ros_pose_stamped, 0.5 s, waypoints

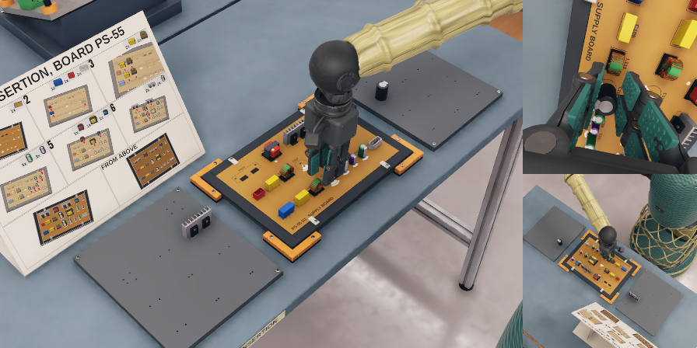R 633 -5 66, 0 1 -100, 100 9 0, 23. Camera -68 724 1102, 53 -44 -72, -63 -77 0
pose: {position: {x: 0.6326, y: -0.0047, z: 0.0656}, orientation: {x: -0.676, y: -0.737, z: -0.002, w: 0.002}}
gripper: {position: 0.0234}

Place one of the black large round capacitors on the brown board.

pose: {position: {x: 0.6320, y: -0.0047, z: 0.0605}, orientation: {x: -0.672, y: -0.740, z: -0.002, w: 0.002}}
gripper: {position: 0.0004}
